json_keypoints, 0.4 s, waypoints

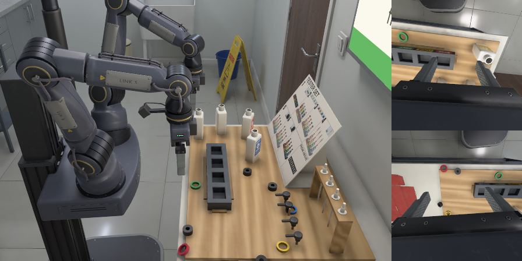R 320 -310 311, 0 0 -100, 0 100 0, 110. L 391 138 242, -1 0 -100, 7 100 0, 77. Base. Camera 292 -1119 907, 7 84 -53, 100 -9 0
{"right": {"points": [320.1, -310.0, 430.8, 319.8, -374.8, 310.7, 319.9, -244.8, 310.9]}, "left": {"points": [391.9, 137.7, 361.6, 394.4, 186.3, 241.6, 387.6, 89.1, 241.6]}, "base": [0.0, 0.0, 0.000]}

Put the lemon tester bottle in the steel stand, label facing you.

{"right": {"points": [320.3, -309.6, 430.9, 320.0, -374.4, 310.8, 320.0, -244.4, 311.0]}, "left": {"points": [422.3, 238.9, 274.9, 430.2, 282.9, 154.8, 414.0, 194.4, 155.0]}}
